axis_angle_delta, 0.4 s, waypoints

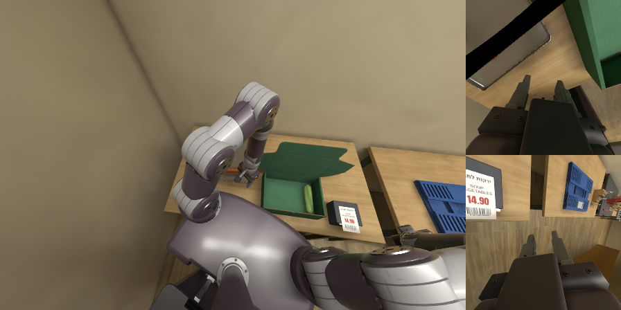R 341 -501 255, 45 -49 -75, 50 -56 66, 34. L 287 125 131, -15 3 -99, -36 -93 3, 52. Base. Camera 0 31 886, 44 26 -86, 50 -87 0

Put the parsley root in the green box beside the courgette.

right position: 0.0 0.1 0.1; rotation: -0.92 -0.07 -0.38 0.1
left position: 7.5 13.5 -0.3; rotation: -0.17 -0.35 -0.92 21.3; gripper: 5.5
base: 0.0 0.0 0.0
